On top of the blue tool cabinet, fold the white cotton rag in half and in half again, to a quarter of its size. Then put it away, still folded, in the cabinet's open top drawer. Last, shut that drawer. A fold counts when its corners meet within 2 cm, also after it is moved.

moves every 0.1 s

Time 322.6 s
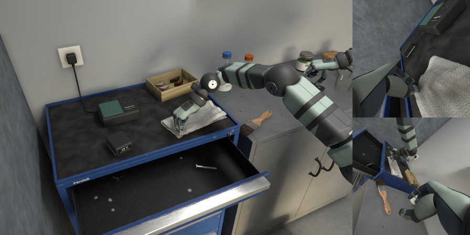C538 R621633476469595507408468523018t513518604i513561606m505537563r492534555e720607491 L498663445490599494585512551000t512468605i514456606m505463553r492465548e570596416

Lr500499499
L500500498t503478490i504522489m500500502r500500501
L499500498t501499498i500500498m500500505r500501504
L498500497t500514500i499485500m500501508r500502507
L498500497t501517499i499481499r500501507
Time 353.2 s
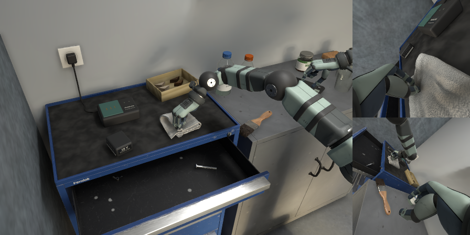C538 R621633476469595507408468523018t513518604i513561606m505537563r492534555e720607491 L498664449489599493583513554000t513469605i514454606m505463562r492466555e573604422

Lt502479492i504522491
Lm500500497
L500499498m501500497r500500498
L499496497r500500498
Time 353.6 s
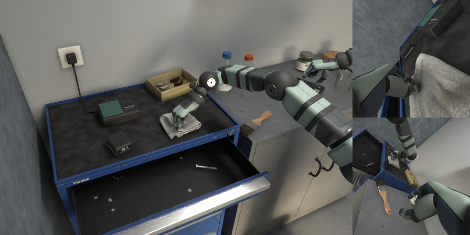C538 R621634476469595507408468523018t513518604i513561606m505537563r492534555e720607491 L498664449489599493583513554000t513469605i514455606m505463557r492466551e573604422

L498494497m500500497r500500498
L497494496r500500498
L496495495m500500498r500500498
L495496494m500500498r500499498
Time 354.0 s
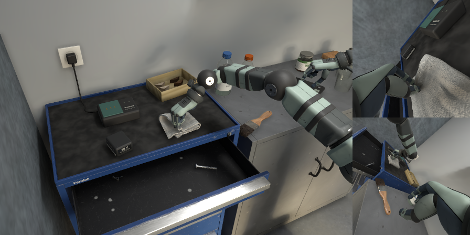C538 R621634476469595507408468523018t513518604i513561606m505537563r492534555e720607491 L496662448489599493583513554000t513469605i514455606m505463555r492466549e572603422

L495498494
L495500494m500499498r500499499
L496500494r500499499
hold
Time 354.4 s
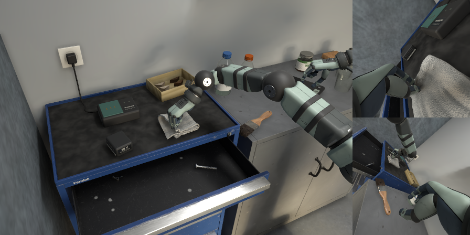C538 R621634476469595507408468523018t513518604i513561606m505537563r492534555e720607491 L494662446489599493583513554000t513469605i514455606m505462553r492465548e571603421

hold
hold
L500500498t501484494i503517493m500501501
L499501497t500499498i500501499m500501504r500501503
L498502496t500516500i499483500m500501507r500502506
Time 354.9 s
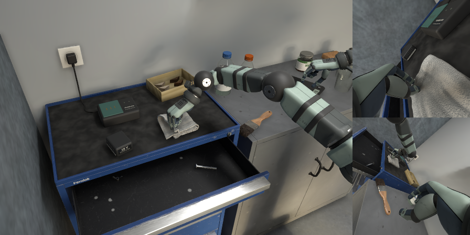C538 R621634476469595507408468523018t513518604i513561606m505537563r492534555e720607491 L493662446489599493583513554000t513470604i513453606m505463555r492465549e571604421

L498501496t500522500i499477500m500499506r500501505
L498500497t500522500i499478499m500502504r500501505
L498500497t500513499i500488499m500501503
L498500497t500508499i500496499m500500503
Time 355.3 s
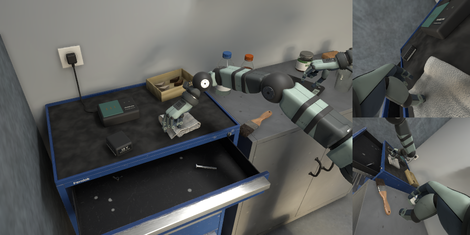C538 R621633476469595507408468523018t513518604i513561606m505537563r492534555e720607491 L491663445489599493583513554032t513491604i513430605m505464561r492466555e570605420

L499499496
L499499496
L498499496t500501500
L498500496
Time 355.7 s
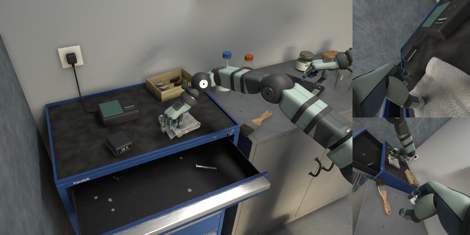C538 R621634476469595507408468523018t513518604i513561606m505537563r492534555e720607491 L490662444489599493583513554036t513495604i513430605m505463563r492466555e569605420

L499500496t500499500
L499499497t500498500
L498499497t500497500
L498500497t500497500
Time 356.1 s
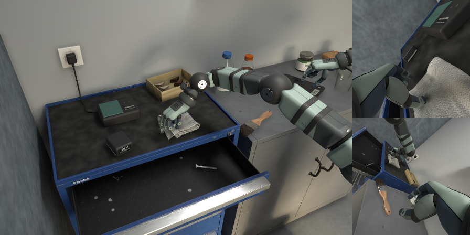C538 R621634476469595507408468523018t513518604i513561606m505537563r492534555e720607491 L489662443489599493583513554034t513493604i513430605m505463563r492466555e569605420

L498499496t500497500
L499494497t500497501
L498489498
L496488499
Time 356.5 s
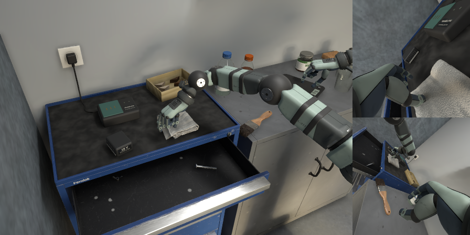C538 R621633476469595507408468523018t513518604i513561606m505537563r492534555e720607491 L487660443489599493583513554032t513490605i513430605m505463563r492466555e568606420

L495489501t500500499
L492489504t500501500
L491490505t500501500
hold
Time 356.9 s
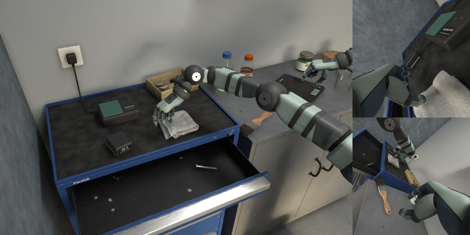C538 R621634476469595507408468523018t513518604i513561606m505537563r492534555e720607491 L484656445489599493583513554032t513491605i513430605m505463563r492466555e568613421

L500498499
hold
hold
hold
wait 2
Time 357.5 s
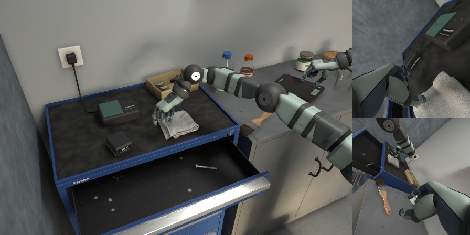C538 R621634476469595507408468523018t513518604i513561606m505537563r492534555e720607491 L483656445489599493583513554032t513491605i513430605m505463563r492466555e567614421

hold
L502499497
hold
hold
hold
